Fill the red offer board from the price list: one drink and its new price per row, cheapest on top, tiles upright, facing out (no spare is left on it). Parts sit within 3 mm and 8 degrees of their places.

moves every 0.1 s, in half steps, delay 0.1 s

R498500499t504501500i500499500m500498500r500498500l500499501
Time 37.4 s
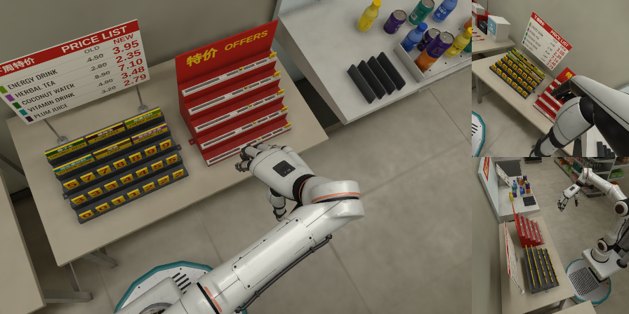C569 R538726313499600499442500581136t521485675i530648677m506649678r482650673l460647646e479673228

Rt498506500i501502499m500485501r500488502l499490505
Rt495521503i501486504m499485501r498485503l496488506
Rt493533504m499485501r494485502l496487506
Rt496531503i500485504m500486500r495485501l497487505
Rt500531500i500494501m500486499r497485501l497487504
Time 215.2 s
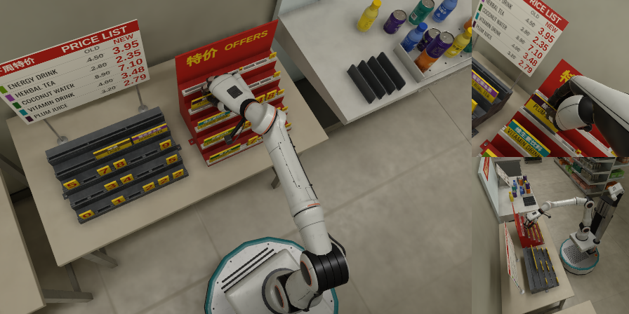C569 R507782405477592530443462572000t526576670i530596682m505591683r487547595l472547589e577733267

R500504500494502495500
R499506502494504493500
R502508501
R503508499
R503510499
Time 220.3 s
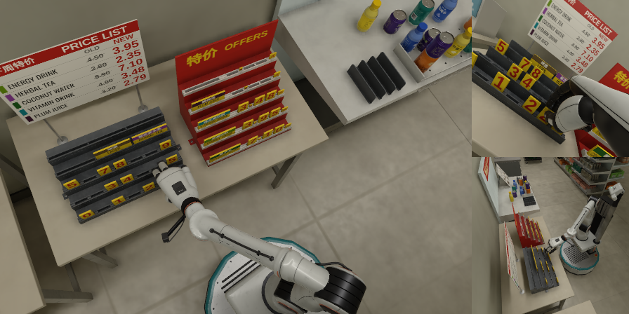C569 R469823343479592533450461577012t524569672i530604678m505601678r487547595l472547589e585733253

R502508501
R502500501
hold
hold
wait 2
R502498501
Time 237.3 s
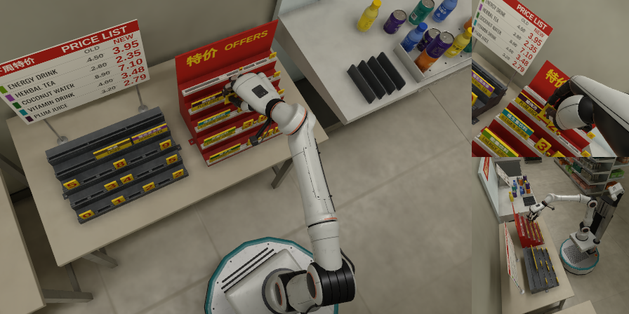C569 R527771402477593529444463574000t525576670i531598682m503591683r487547595l472547589e580732260

R572514567501500498500
R562516566
R547516564
R533518557
R518520546
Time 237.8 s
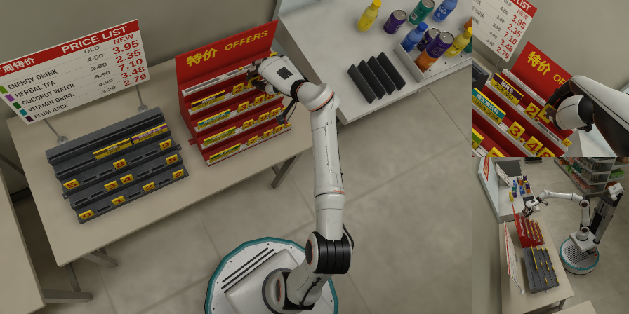C569 R545775420477593529443463573000t525576670i531598682m503591683r487547595l472547589e581735277

R509522524502500501500
R502520505
R499516497
R497512496
R499506497
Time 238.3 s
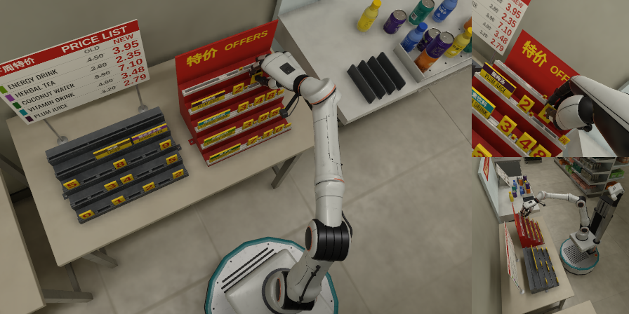C569 R548781427477593529443463573000t525576670i531598682m503591683r487547595l472547589e582737284

R501502498
hold
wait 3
R499498497
R498500495
hold
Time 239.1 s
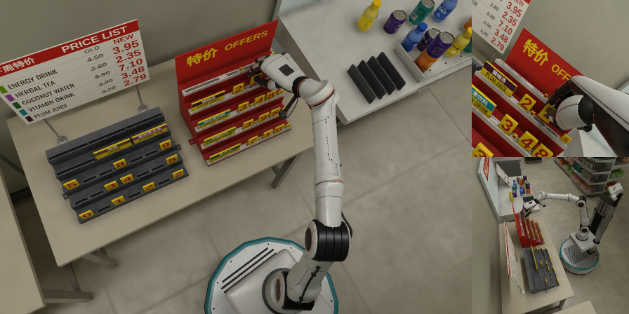C569 R548782427477593529443463573000t525576670i531598682m503591683r487547595l472547589e582737283

hold
hold
R498498499498498499500
R497500501494494499500
R499504502492494498500
R500508500
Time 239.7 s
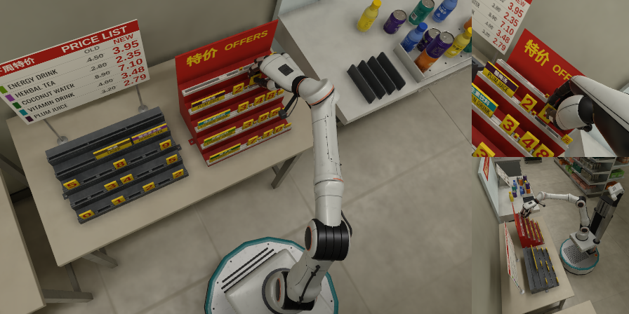C569 R547782426477593527441464573000t525576670i531598682m503591683r487547595l472547589e582737285

R501510498
R501508498
R501508498
R501510498
R499510497
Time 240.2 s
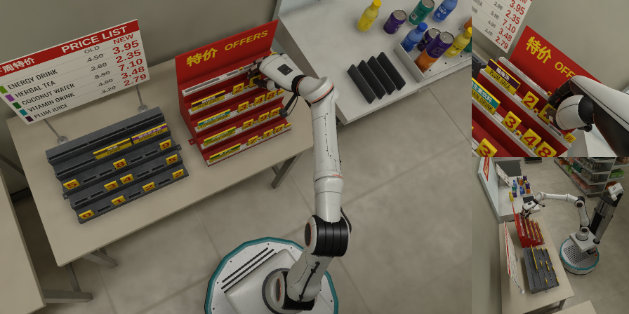C569 R547785427477594525441466573000t525576670i531598682m503591683r487547595l472547589e582738286

R499510497
R501508498
hold
hold
Rt499494501i500499499m500499499
